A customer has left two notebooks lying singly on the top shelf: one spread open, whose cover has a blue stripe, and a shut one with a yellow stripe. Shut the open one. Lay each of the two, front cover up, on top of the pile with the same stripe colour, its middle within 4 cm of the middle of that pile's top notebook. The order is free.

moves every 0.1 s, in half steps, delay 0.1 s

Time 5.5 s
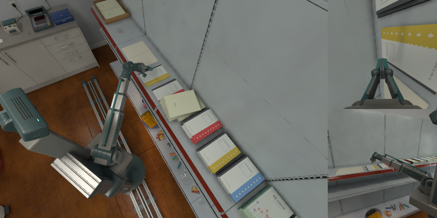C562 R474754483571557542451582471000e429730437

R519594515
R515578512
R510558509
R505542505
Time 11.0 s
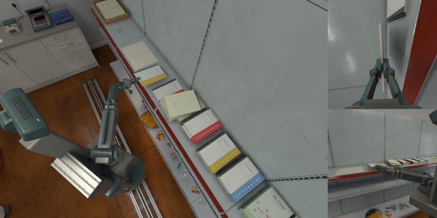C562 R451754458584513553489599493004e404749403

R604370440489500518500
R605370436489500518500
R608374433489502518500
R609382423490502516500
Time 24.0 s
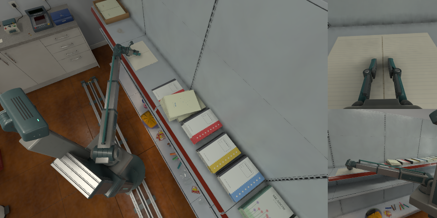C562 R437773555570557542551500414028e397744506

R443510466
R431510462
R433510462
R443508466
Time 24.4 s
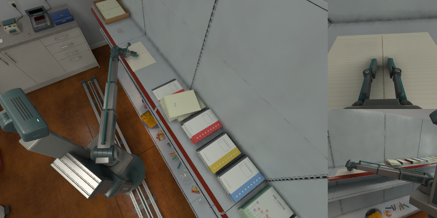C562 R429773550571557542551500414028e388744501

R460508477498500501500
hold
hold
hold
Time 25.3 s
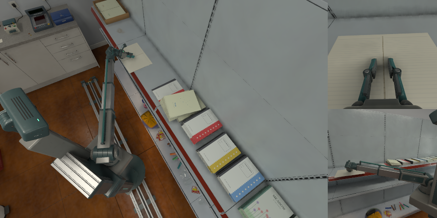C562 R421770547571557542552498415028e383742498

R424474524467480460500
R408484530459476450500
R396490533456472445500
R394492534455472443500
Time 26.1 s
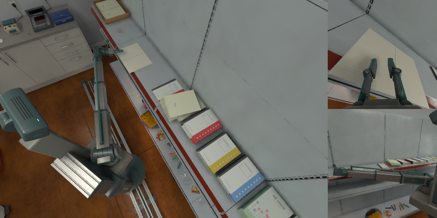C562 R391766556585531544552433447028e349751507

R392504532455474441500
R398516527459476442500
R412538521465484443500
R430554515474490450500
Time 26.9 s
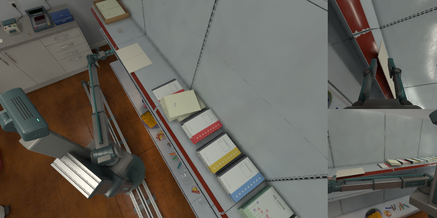C562 R372777564586502551515403480028e330775511

R545510526
R543502526
R530500518
R516500510
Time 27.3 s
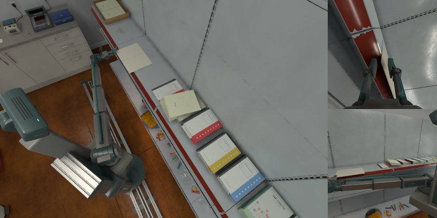C562 R378778568586502551514403480028e336776514

hold
R502500501
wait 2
R501482496507500504497
R504460493516500508494
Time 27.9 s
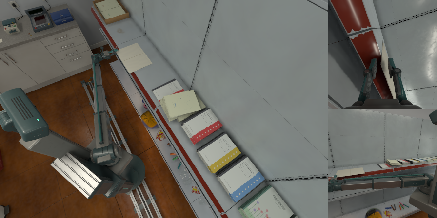C562 R379778568586502551514403480028e337776515

R508424486530502518500
R514398477543502526496
R522378462557502534500
R533372446566502540500
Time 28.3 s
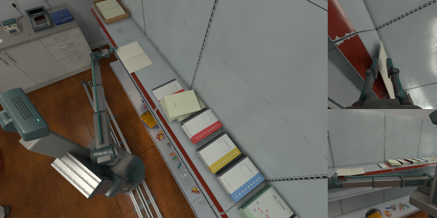C562 R380766566586502551524410464019e339763512

R543378429573502544500
R551388416579502547500
R558402404582502548500
R563416394582502548500
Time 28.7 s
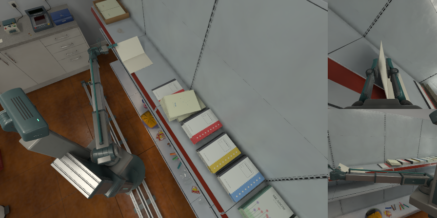C562 R387747554586502551542440432019e346747499

R569436386582502548500
R573452378582502548503
R576476373582502548500
R577494371582502548507
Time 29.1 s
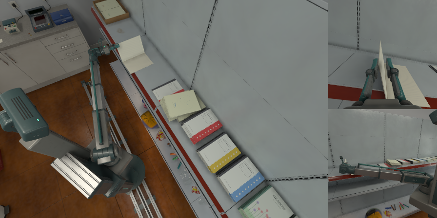C562 R399736534586502552552495414021e356739480

R574520373581502548500
R571540378575502544503
R566564389568502540500
R562582398557502535500
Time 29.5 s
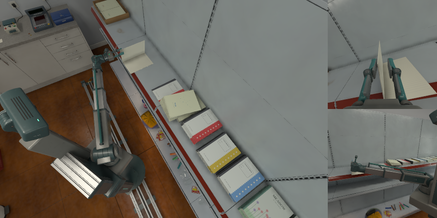C562 R409739516586502552547539421029e367744460

R551594414546502529500
R541598430536502522500
R533598446527502517500
R525592459519502513500
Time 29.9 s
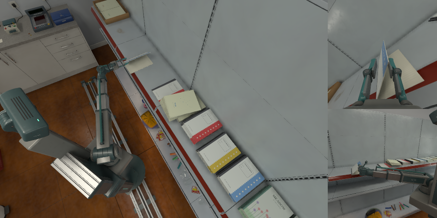C562 R418754502586501552539564434029e374758447

R518582470
R515572475507500504500
R518552472
R522532464503500503500
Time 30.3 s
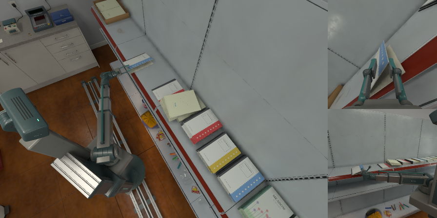C562 R421767497586501551536571439029e376768443

R522518462512500509500
R522516464525502517500
R521518466542502528500
R521522468559502536500
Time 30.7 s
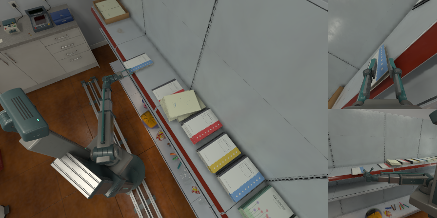C562 R424771491586502551531577445029e379771437

R516526471571502543500
R509528480577502545500
R497528497570502541500
R485524519555500533500
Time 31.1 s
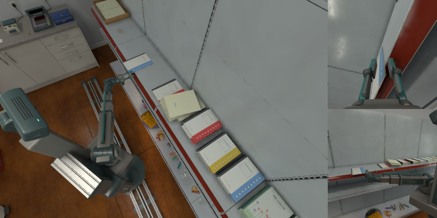C562 R427775487586502551511597479029e381774433

R463514554536500522500
R446506587519498513500
R435502607
R434502611501498502500
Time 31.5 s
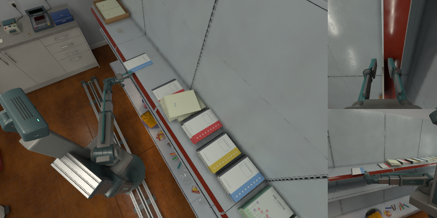C562 R421777496586502552499600499029e375776444

R442500595
R456500573
R474500545
hold
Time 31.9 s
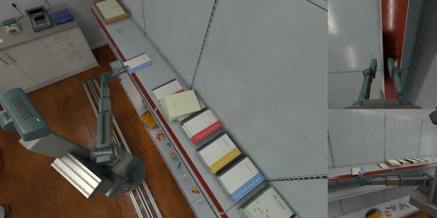C562 R412777511585502552498600499029e368776457

hold
hold
hold
R505498497
R509498496500498500471
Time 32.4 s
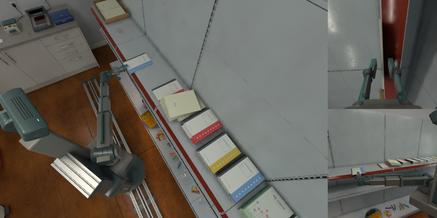C562 R411777512585502552498600499029e368776458

R511498497
R507500498
hold
hold
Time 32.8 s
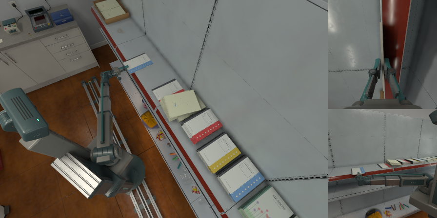C562 R413777512585502553498600499005e369776457

hold
R500496500
R502480499500502500500
R509460498
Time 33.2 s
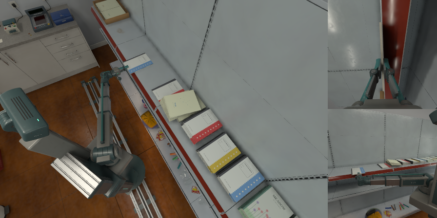C562 R413777512585502553498600499004e369775457

R519432490497504503500
R534412480497504505500
R554404460496502507500
R570412446496502507500
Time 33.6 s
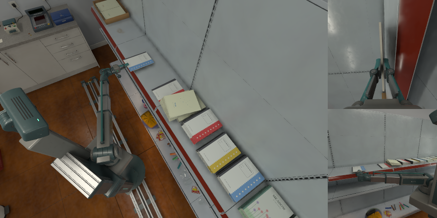C562 R417765509586506551495600497004e373763456

R568430443496500507500
R556448453497500505500
R534468472
R516484486
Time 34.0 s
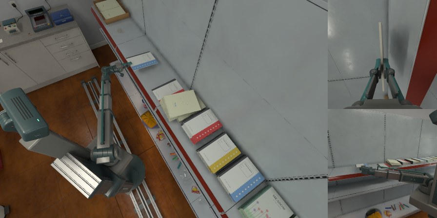C562 R427755501585511551491599494004e381752448

hold
hold
hold
R513490489499500502500
R527476476497500503500
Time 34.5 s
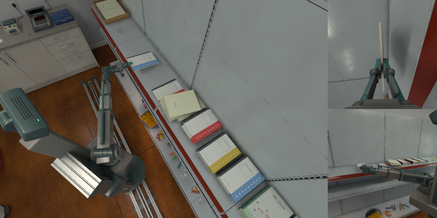C562 R427754501585511551491599494004e382751447

R553456456496500507500
R574436439496500509500
R593420421493500511500
R606408410493500513500
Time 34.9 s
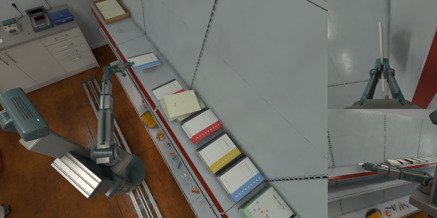C562 R436747494585517551486599492004e391741439

R612404403492500514500
R614400402492502514500
R615402400492502514500
R615404398491502512500
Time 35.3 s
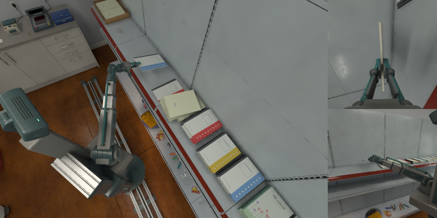C562 R456730477582528549476596486004e408724425

R616412390493500513500
R615422383493500511500
R614436373494500509500
R609450365497502505500
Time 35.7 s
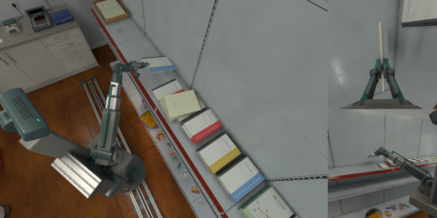C562 R472718461580536549469593482004e424709410

R608464356497502503500
R603476351
R599486348
R596494345
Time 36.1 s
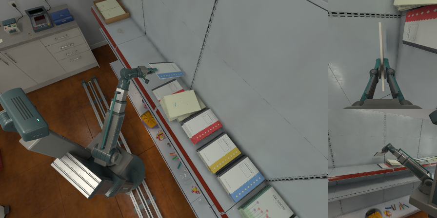C562 R490713438579539548466592480004e438705390

R594498345
R595498343
R597500343
R597500343
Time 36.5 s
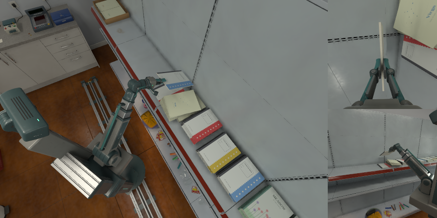C562 R507712410579539548466592480004e450706368

R594500345
R594498345
R595498343
R597498343
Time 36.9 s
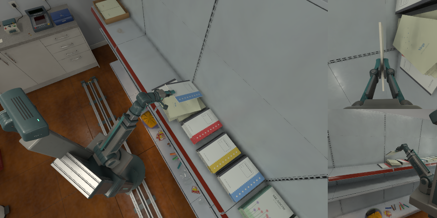C562 R522712385579539548467592480004e462707347

R597500343
R595500343
R595500343
R595498343
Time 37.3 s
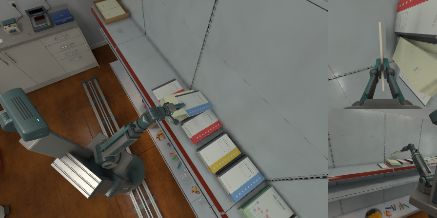C562 R536712363579539548467592480004e475706327

R597498343
R597498343
R597500343
R595500343
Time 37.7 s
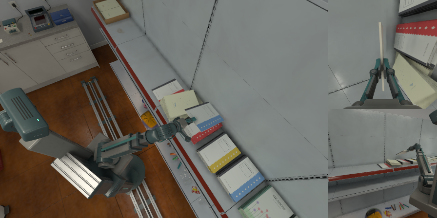C562 R553712335579539548467592480004e488705307

R595502343
R595504343
R595512343503502497500
R592522344505502495500
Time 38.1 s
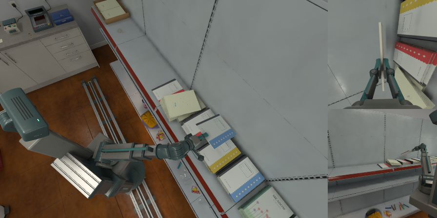C562 R566713313579539548467592480004e503705286

R588538345508502492500
R585554348511504490500
R580572353514504487500
R574586358516504486500
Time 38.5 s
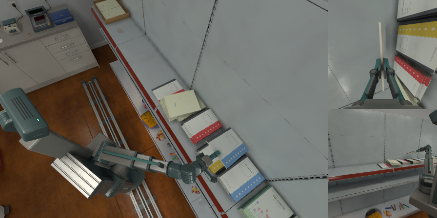C562 R582720286581532549471595486004e515713265

R569596363519504482500
R565602368522504481500
R561602377522504481500
R554596388519504484500
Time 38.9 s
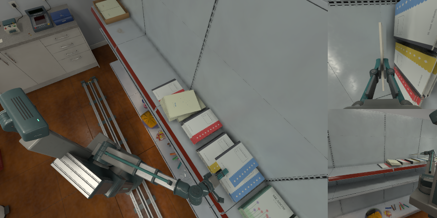C562 R592734267584520551480598496004e524733245

R542578410516502488500
R532556434511502490500
R518532461
R509516482503502497500
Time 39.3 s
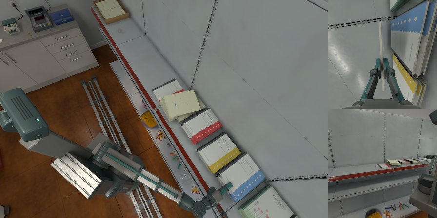C562 R599746252585509551487599504004e529746234

hold
hold
hold
R504512501501500498500
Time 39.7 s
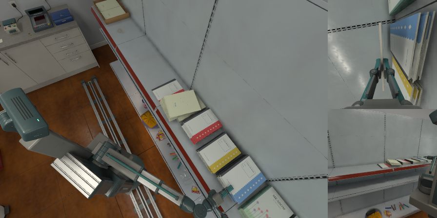C562 R600748251586509551487599505004e529747234

R508528500503500497500
R515548500503500495500
R517560498504500493500
R515558498
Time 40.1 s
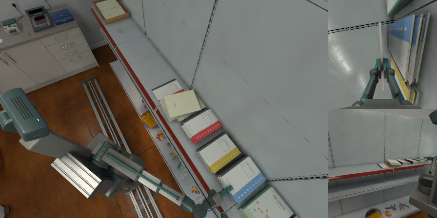C562 R601754251586506551489599506004e531754234

R511548499503500497500
R504538499
R502530499500500500510
R502516501497500505509
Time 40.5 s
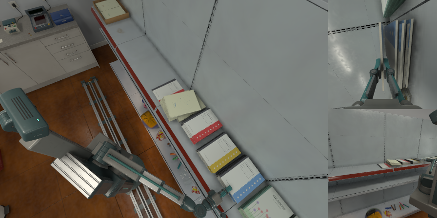C562 R603761251586505551490599507004e532760233

R504502501493500513514
R505492503486498523500
R507490504481500532510
R509490504475500541500
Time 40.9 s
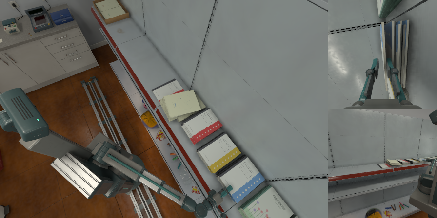C562 R604761251585516551481598501022e534755234

R509492504473500547500
R506494502471500548500
R502496499471502546500
R493498494475502541500
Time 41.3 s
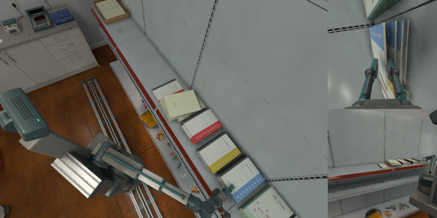C562 R605760251577545546456589486022e539740236

R486498490479500534500
R473500483485500525500
R464496478
R457482474496500507500
